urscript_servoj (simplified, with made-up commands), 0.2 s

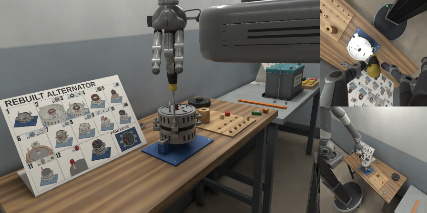R joints 49 15 24 141 -21 30 -132, 358 -145 312, 0 0 -100, -36 93 0, 43, tips 0 -34 175, 30 125 157, 0 32 178, -30 125 157. Torso joints 982. Base. Camera 21 530 433, 47 -82 -31, -88 -48 -7
servoj([0.8590, 0.2539, 0.4272, 2.4675, -0.3730, 0.5257, -2.3006])
rq_move(183)
set_thumb([0.000, -0.034, 0.175])
set_index([0.030, 0.125, 0.157])
set_middle([0.000, 0.032, 0.178])
set_ring([-0.030, 0.125, 0.157])
set_torso([0.982])
set_base([0.000, 0.000, 0.0000])

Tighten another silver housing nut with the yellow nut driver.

servoj([0.9779, 0.2734, 0.5541, 2.4667, -0.4606, 0.5358, -2.6163])
rq_move(184)
set_index([0.030, 0.124, 0.157])
set_ring([-0.030, 0.124, 0.157])
